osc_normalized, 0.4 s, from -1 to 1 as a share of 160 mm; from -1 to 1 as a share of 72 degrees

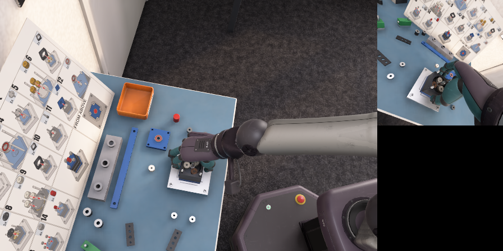R 461 -244 76, 1 0 -100, 91 -42 0, 61, tips 15 8 125, 24 84 125, 6 85 125, -10 40 66, -21 39 60. Base. Camera 584 14 925, -15 -40 -91, -97 24 6

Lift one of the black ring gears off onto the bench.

[0.000, 0.000, 0.000, 0.000, 0.000, 0.000, -0.09, 0.001, 0.009, 0.000, 0.000, -0.018, 0.004, 0.000, -0.038, 0.001, 0.000, 0.000, 0.000, 0.000, 0.000, 0.000, 0.000, 0.000, 0.000]
